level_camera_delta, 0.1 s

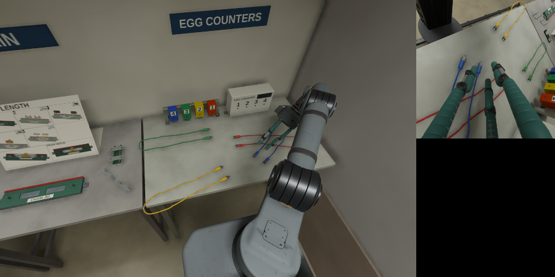R 266 730 565, -61 73 -30, -68 -68 -28, 42. Base. Camera 809, 0 78 63, 100 0 0

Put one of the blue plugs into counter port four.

R499516499504491502500
